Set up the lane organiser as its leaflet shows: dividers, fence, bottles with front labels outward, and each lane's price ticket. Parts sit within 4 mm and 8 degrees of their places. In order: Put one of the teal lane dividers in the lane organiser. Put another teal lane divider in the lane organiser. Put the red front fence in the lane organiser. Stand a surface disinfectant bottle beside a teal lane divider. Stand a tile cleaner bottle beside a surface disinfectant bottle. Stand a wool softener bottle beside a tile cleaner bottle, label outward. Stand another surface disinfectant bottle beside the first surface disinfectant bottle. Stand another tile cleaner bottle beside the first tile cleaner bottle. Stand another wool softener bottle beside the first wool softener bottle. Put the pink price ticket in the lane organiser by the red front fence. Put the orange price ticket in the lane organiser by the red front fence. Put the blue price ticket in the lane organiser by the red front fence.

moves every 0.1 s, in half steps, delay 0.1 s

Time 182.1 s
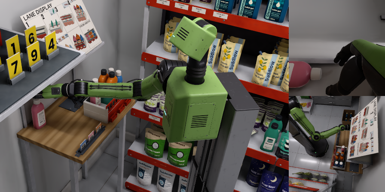C535 R390763611440550562421472446060t515509625i524584626m507584625r490540566e511744601

R484512499494512488500
hold
hold
hold
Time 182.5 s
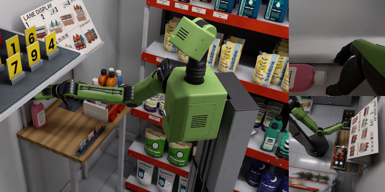C535 R386765610452558566413478455060t515509625i524584626m507584625r490540566e503745594

hold
hold
R498502500
R498502500
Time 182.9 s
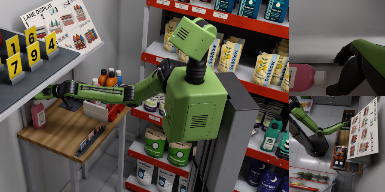C535 R386765610452558566413478455060t515509625i524584626m507584625r490540566e503746594

hold
hold
R498514504500500498500t500505500i500497500m500496500
R494526508500502496500t500506500i500496500m500495500
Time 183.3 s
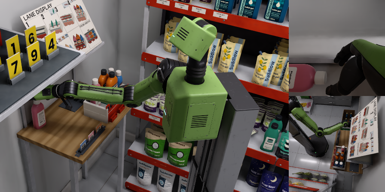C535 R386765610452558566413478455060t515509625i524584626m507584625r490540566e503746594

R492534512498502496500i500496500m500495500
R492532510498502496500t500499500i500499500m499500500
R494530510498502496500t500504499i500497499m500498499
R494526510t500502500m500498500
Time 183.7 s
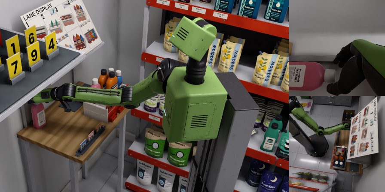C535 R384773612454560566412481457051t515514625i524580626m506580625r490540566e501746592

R496516506t500505500i500497500m500497500
Rt500499500i500499500m500499500
Rt500499500
hold
Rt500504500i500496500m500497500
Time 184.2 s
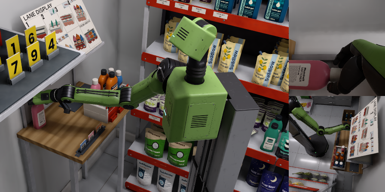C535 R384775614455560566412481457045t515517624i524577625m506577625r490540566e499746590

Rt500505500m500496500
Rt500505500i500496501m500496501
Rt500504500i500496500m500496500
Rt500504500i500495500m500495500
Rt500499500i500494500m500495500
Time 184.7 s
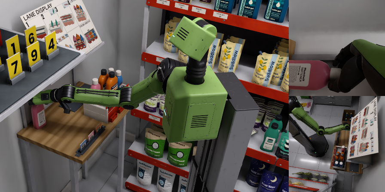C535 R384775613455561566412481457036t515521625i524571626m506572625r490540566e499746590

R500500500t500499500i500495500m500495500
Ri500494500m500495500
Ri500494500m500495500
Ri500497500m500501500
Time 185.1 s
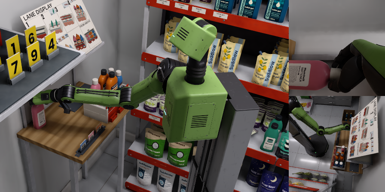C535 R384775613455560566412481457030t515521625i524565626m506567625r490540566e499746590

Rt501509499i499498499m500498499
Rt501516497i499496498m500495498r500500497
Ri499495498
Rt501512497i499493498m500494498r500500497
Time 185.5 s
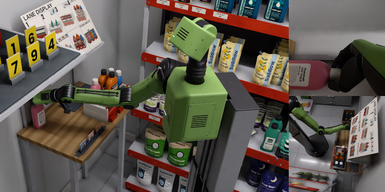C535 R384775613455561566412481457027t515523625i524564626m506566625r490540565e499746590

Rm499493497r500500497
Rt501512497
Rr500500497
R500496500t501513497r500501497
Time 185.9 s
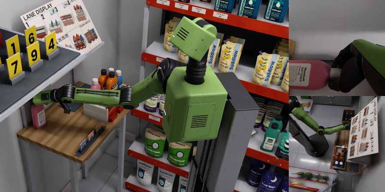C535 R384776614455560566412481457027t515523624i524564625m506566625r490540561e499746590

R502482500t501514497
R506464500502500504500i499493498r500501498
R518460501504494508500t501515497i499492498m500493498r500501498
R534468501505488514500t500517496i499491497m500492497
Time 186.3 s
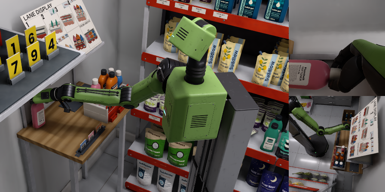C535 R384773614455560566412480457026t516523624i524564625m506565625r490542558e500745592

R554484504505480516500r500501499
R566490508503472516500
R572498509501468514500
R568500507502464510500
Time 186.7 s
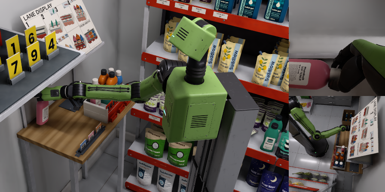C535 R393768614440552561421473446026t515523624i524563625m506565625r490543556e514744604

R564500502502462504500
R558498502504462500500
R554498502504462496500
R550498502502462494500
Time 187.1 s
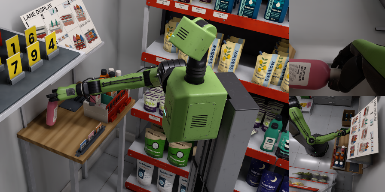C535 R406768615424549544439471426026t515523624i524563625m506565625r490543556e527731619

R548496502502462494500
R546494502504462492500
R544492502504462490500
R544492502502462490500
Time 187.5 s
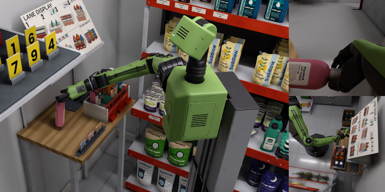C535 R416768614417552523461476411026t515523624i524563625m506565625r490543556e530717627

R544492502502464490500
R548492500502464490500
R552494498502462490500
R556498498500464490500
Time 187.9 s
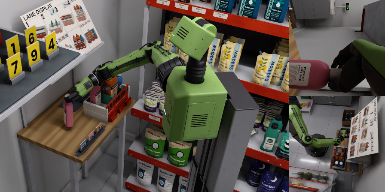C535 R425767613418558501484479403026t515523624i524563625m506565625r490543556e528705631

R550508496500472494500
R542518494502482498500
R524514497
R508504498
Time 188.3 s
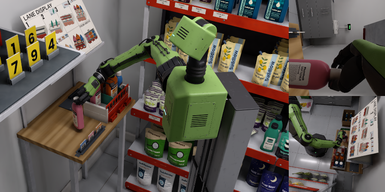C535 R436769611422561485503480402026t515523624i524563625m506565625r490543556e527700632

hold
hold
hold
hold
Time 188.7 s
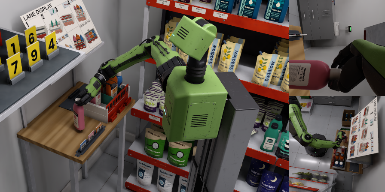C535 R437770611422561484504480402026t515523624i524563625m506565625r490543556e527700632

R502498502500500500500
hold
R500498500
hold
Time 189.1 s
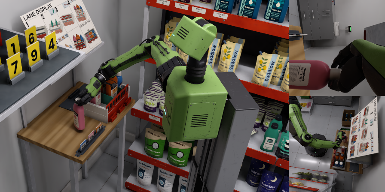C535 R437770611423561484504480402026t515523624i524563625m506565625r490543556e527700632

hold
R502506496502502502500
R504514496502504502500
R504518496502506502500
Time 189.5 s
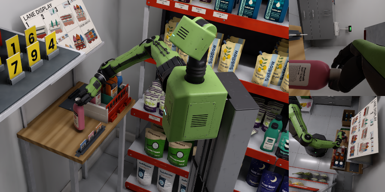C535 R437770611422561485504481402026t515523624i524563625m506565625r490543556e528700632

R502516498500508502500
R500518498500508502500
R502516498500508500500
R500510498500506500500
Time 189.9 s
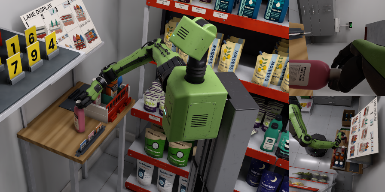C535 R438774611421560489499481402026t515523624i524563625m506565625r490543556e530704632

hold
hold
hold
Rt501513497i498494498m500495498
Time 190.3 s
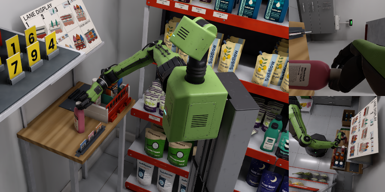C535 R438775611420560491496481402026t515523624i524563625m506565625r490543556e531705631

R500502500t500504499i499498499m500498499
Rt500499500i500501500m500501500
Rt500498500i501502500m500502500
Rt500497500i501503500m500503500
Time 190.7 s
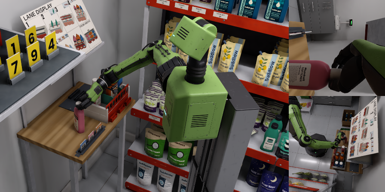C535 R438776611420560492496481402028t515522624i524564625m506566625r490543556e531705631

Rt500496500i500504500m500504500
Ri500509500m500507500r500498504
Rt501499500i499507500r500497506
Rr500498506
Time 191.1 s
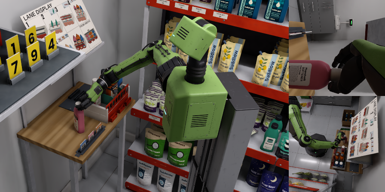C535 R438776611420560492496481402038t514518624i524570625m506572625r490542557e531705631

Rr500500505
R500498500i500501500r500500504
R500486502498494500500
R500472504494488500500
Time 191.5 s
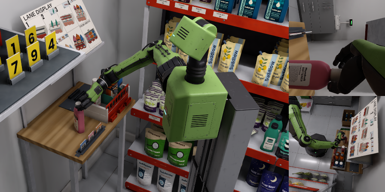C535 R438776611420560492496481402041t515518624i524574625m506575625r490540564e531705631

R502464504492484498500
R502462504492484498500
R502466504494486498500
R502470502494488498500
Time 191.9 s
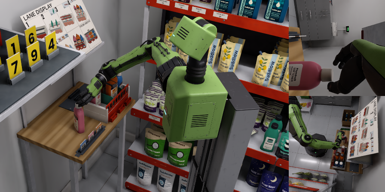C535 R438769611422560481506477403042t515518624i524575625m506575625r490540566e528701632

R502482500
hold
hold
R480500497504510494500t500496500i500505500m500505500
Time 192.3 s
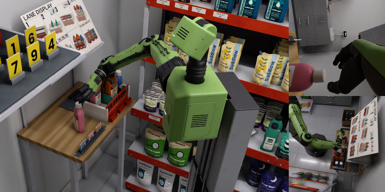C535 R439765612424560475511474404042t515518624i524575625m506575625r490540566e526699632

R458500492507520486500t500491500i500509500m500509500
R445500484509534482500i500508500
R441504482507544480500
R447504480505550484500
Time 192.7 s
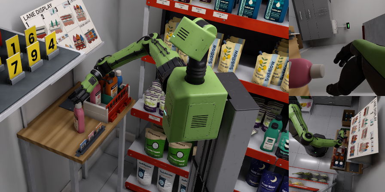C535 R432766611427567488495478403057t515511624i524583625m506583625r490540566e524696632

R457504482504552488500
R469500485502552492500
R479498485502552496500
R486496487500554500500
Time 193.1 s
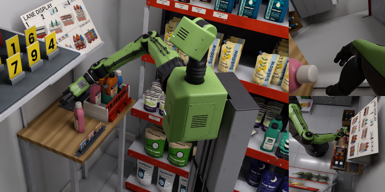C535 R422766608435574516459483411059t515509624i524584625m506584625r490540566e522694632

R494492490498556502500
R504490494494556504500
R510486496492554504500
R514486497490554504500
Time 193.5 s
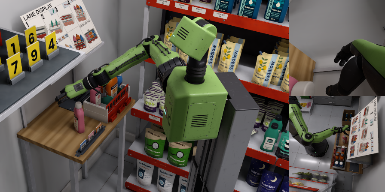C535 R422765607446575538427481434060t515509624i524584625m506584625r490540566e525700632

R518484499488554506500
R520486499486554505500
R522486501484552503500
R522488501482552503500
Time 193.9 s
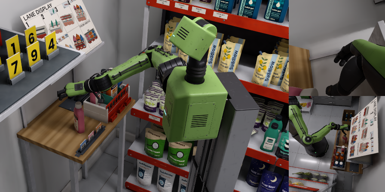C535 R426762607461577550409473469060t515509624i524584625m506584625r490540566e528712629

R522490501482554501500
R524494501482554499500
R524496503482550495500
R522508507484544493500
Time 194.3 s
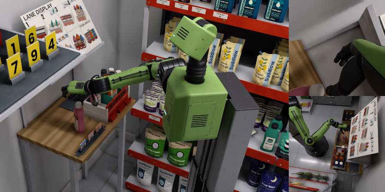C535 R432761607479584550405471510060t515509624i524584625m506584625r490540566e528728621

R518518509486536493500
R512514506492522496500
hold
hold
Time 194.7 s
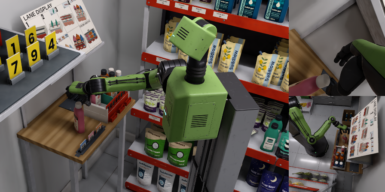C535 R436763608495590544410477536060t515509624i524584625m506584625r490540566e525736615

R500500500500500500500
R500502500t500506500i500495500m500496500
R498514504m500495500
R498528508498500498500t500506500i500495500m500495500
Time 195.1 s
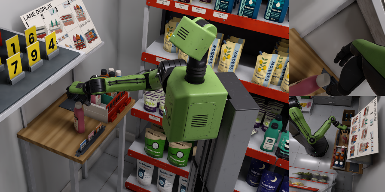C535 R436764608495590544410477537054t515512624i524581625m506582625r490540566e525736614

R500536508496500498500t500502500i500499500m500499500
R502536506496500500500t500507500i500496500m500497500r500500499
R502534506496500500500t500502500i500498500m500499500r500500501
R500530506496500500500t500508499i499495500m500495499r500500499
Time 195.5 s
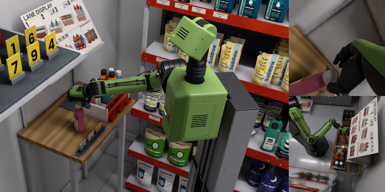C535 R436771610496591541410479537044t515519624i524577625m506578625r490540565e526737614

R500520504t500497500i500501500m501500500r500500501
Rm500501500
hold
hold
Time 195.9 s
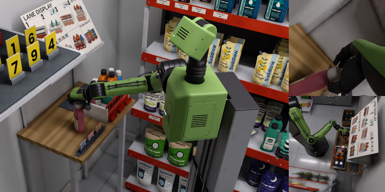C535 R436774611497592540409480538044t515518624i524577625m506577625r490540566e528738613

Rt500505500i500496500m500496500
Ri500495500
Rt500505500i500495500m500496500
Rt500504500i500495500m500496500
Rt500504500i500495500m500496500
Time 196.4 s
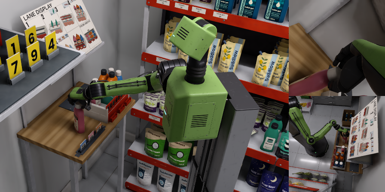C535 R436774611497592540409480538037t515521624i524572625m506573625r490540566e528738613

Rt500504500i500495500m500496500
Rt500499500i500495500m500496500
Ri500495500m500496500
Ri500501500m500496501
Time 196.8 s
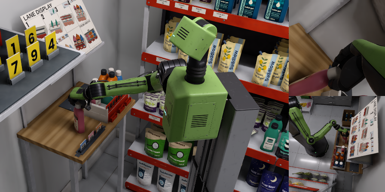C535 R436774610497592540409480538029t515523625i524567625m506568625r490540566e528738613

Ri500501500m500496501
Rt500504500i500498500m500499500
Rt500509498i499494499m500498498r500500498
Rm500497498r500500497
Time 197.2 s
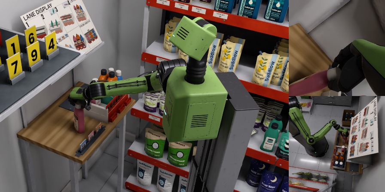C535 R436774611497592540409480538029t515522625i524567626m506566626r490540566e528738613

Rt500509498i499495498m500496498r500500497
Rt501510498i499494498m500495498r500500497
Rt501511498i499494498r500500497
Rr500500497
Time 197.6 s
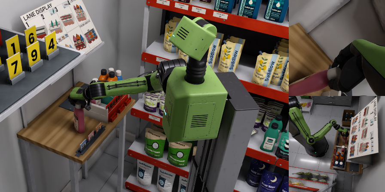C535 R436774611497592540409480538026t515524624i524565625m506566625r490540563e528738613

R500498498r500500497
R500488498r500501497
R498478498504500502500
R496472500504498504500t501512497i499493498r500501498
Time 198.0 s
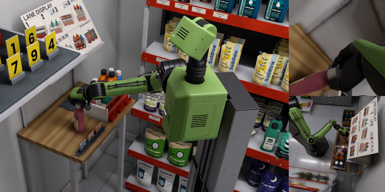C535 R436774610497592540410480538026t515524624i524564625m506566625r490540559e528738613

R492474498504492506500t501514497m500494498r500501498
R486476495506482510500t501516496i499492498
R478480495505472514500i499491498m500493498r500501499
R474490495505466514500t501517496i499490498m500492498r500501500
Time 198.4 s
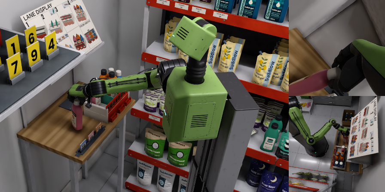C535 R434769610492590542409476534026t515524624i524564625m506565625r490542556e528734617

R474498497504464510500
R476500495504462508500
R480500495504462508500
R482500497502462506500
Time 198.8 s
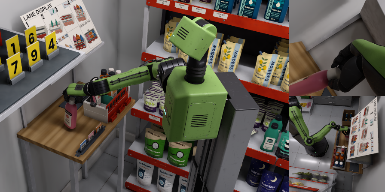C535 R428768610472587541406467506025t515524624i524564626m507565626r490543556e530725623

R484502497502462504500
R486500497502460502500
R488500498502460500500
R490498498504462500500
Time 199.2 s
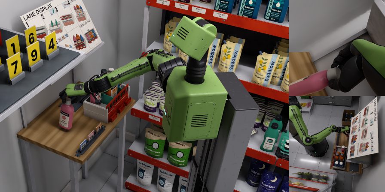C535 R424768609461585534408464483025t515524624i524563626m507565626r490543556e529713629

R492498500502462500500
R496498500502462498500
R500496502502462498500
R504496502500462498500
